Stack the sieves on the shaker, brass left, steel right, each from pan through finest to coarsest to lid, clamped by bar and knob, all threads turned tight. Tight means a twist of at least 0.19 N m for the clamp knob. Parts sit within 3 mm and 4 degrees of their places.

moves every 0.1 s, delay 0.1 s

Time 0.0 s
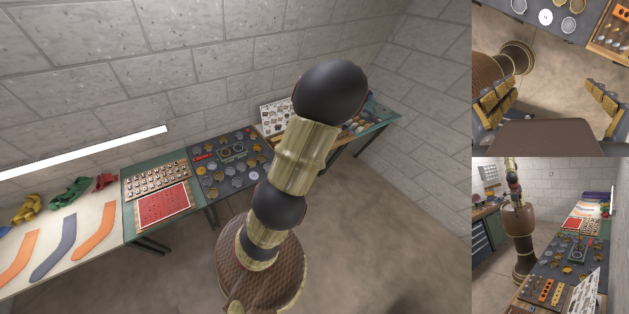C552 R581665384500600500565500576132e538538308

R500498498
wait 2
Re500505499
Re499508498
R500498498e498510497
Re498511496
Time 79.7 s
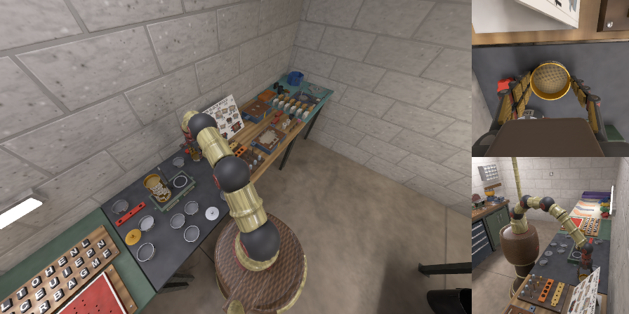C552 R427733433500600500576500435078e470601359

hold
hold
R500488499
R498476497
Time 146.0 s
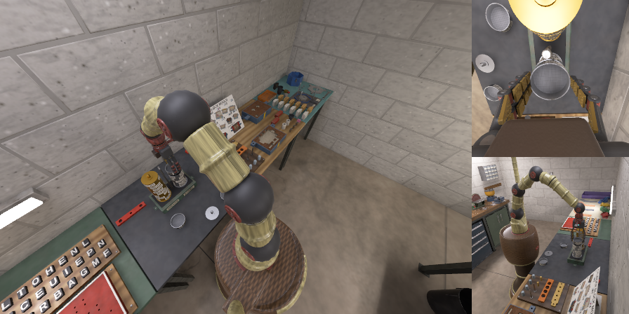C552 R411685374501600500424501564079e474555316

R501504500
R502503500500500500517
R502501500
R501500499
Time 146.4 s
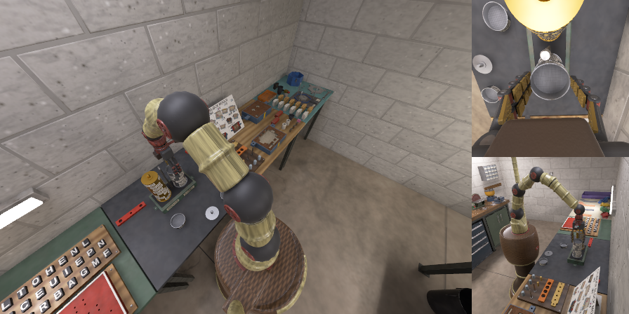C552 R411687375500600500424500564079e473556317

hold
hold
hold
hold
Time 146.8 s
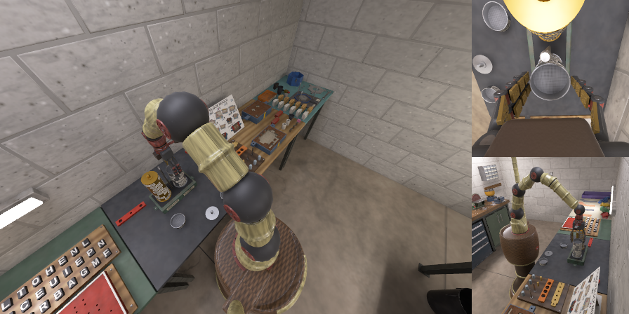C552 R410688374500600500423500564090e473556317

hold
hold
hold
R502488500
R504478500
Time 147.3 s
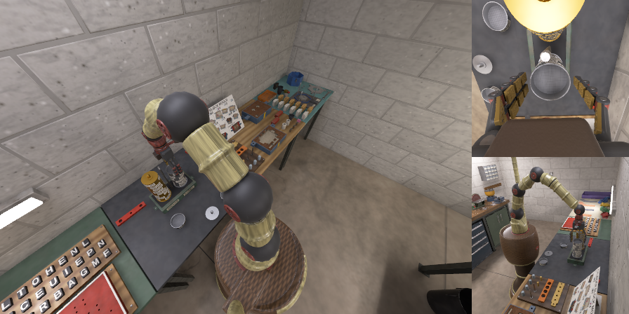C552 R410688374500600500424500564096e473556317

R515473498
R529476496
R542483494
R550493492
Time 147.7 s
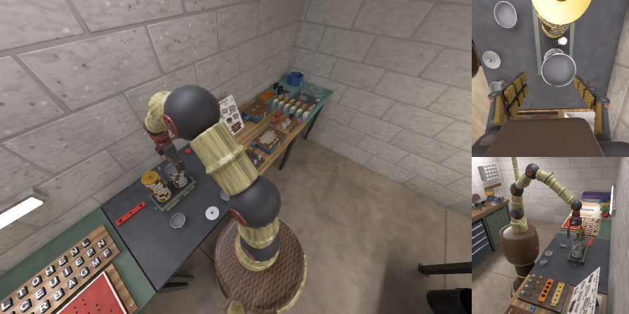C552 R419677373500600500424500564096e480550312

R552506492
R550516492
R547526490
R544530489
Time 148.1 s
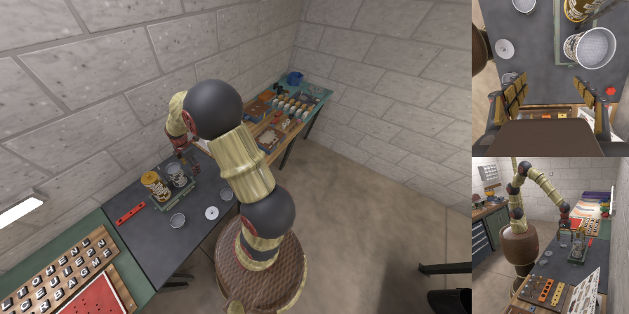C551 R440682370499600500424500564096e490545308

R542532488
R540533488
R540534487
R540534487
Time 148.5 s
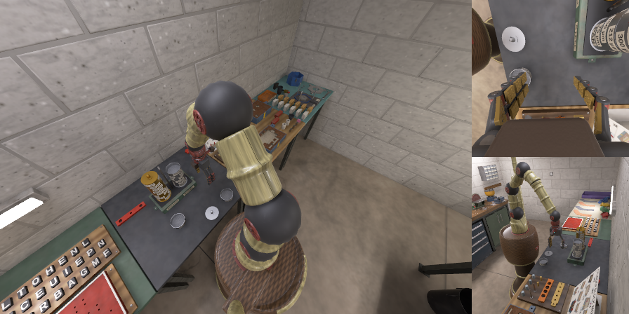C551 R457697365500600499423500564096e495547309

R539534487
R539534488
R537532488
R533528489
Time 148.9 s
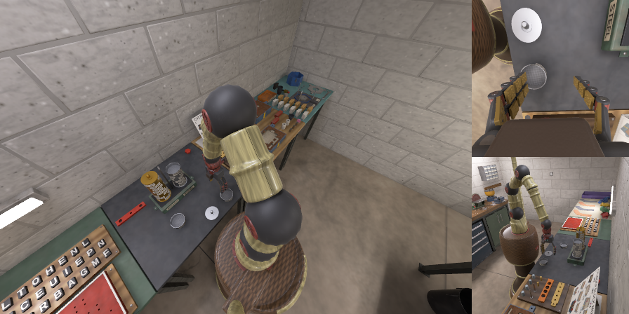C551 R472711360500600499423500564096e498551314

R527523491
R521519493
R515513494
R509507496
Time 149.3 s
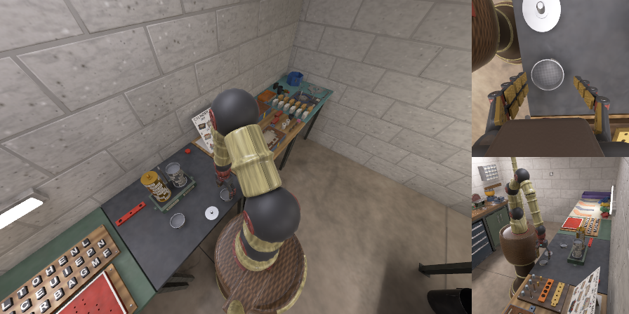C552 R485723356500600499423500564096e500556320

R504502497
hold
hold
hold
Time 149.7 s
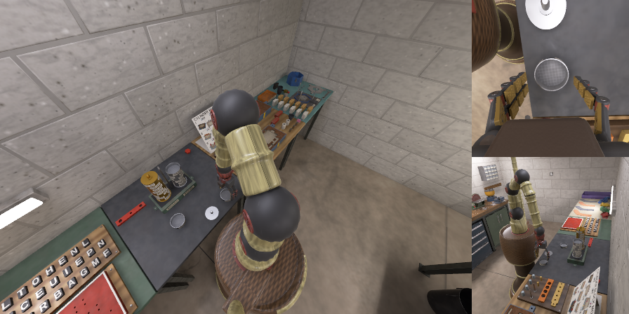C551 R486724355500600500423500564096e500557321

R501499500
R501500500
R499508499
R497516499500500500473
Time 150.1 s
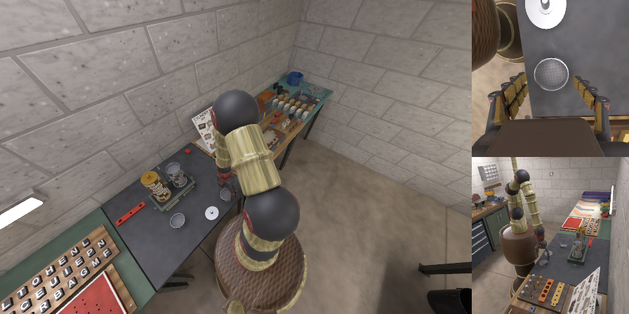C551 R486725356500600500423500564096e500557322

R497519499
R499515500
R501508498
hold
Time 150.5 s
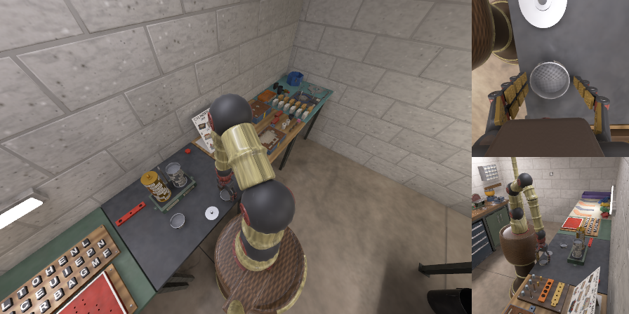C552 R486732355500600499423501564095e497563327

hold
hold
hold
hold
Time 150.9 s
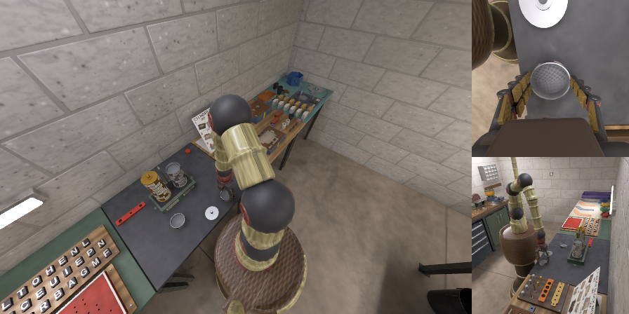C551 R486733355500600500423501564079e497564328

hold
hold
R500499499
hold
R500499498
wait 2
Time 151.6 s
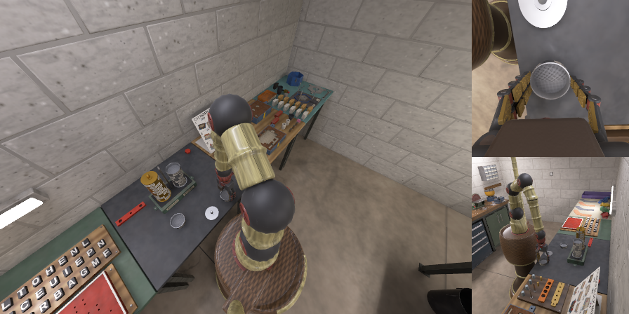C552 R485733355500600500423500564079e497564327

R500489499
R498477500
R490465502
R481458503
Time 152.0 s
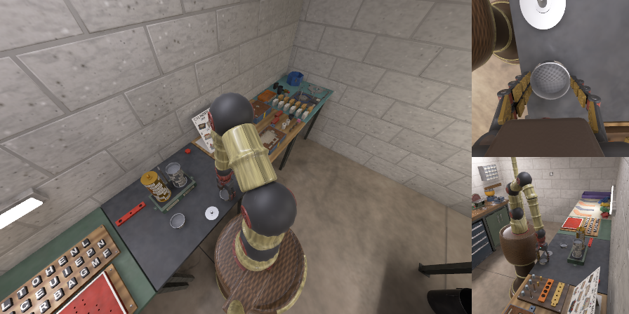C552 R485728355500600500423500564079e498560324

R471455507
R466457508
R463459509
R462460510
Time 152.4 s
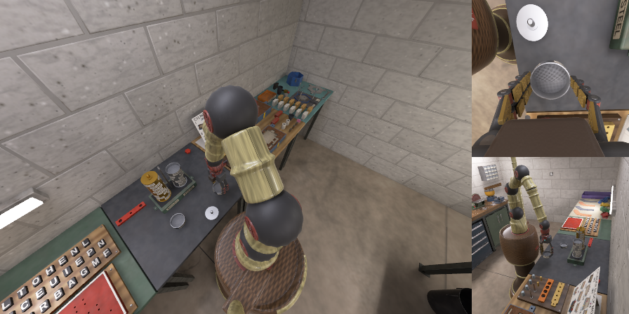C551 R476713358501600500424500564079e498550313

R462461510500500501500
R462462509
R461462509
R460462510
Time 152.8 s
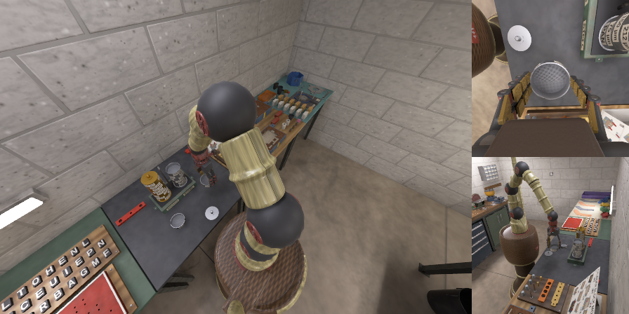C551 R457694362501600500424500565079e496545306

R460463511
R460465511
R457471511
R454479511
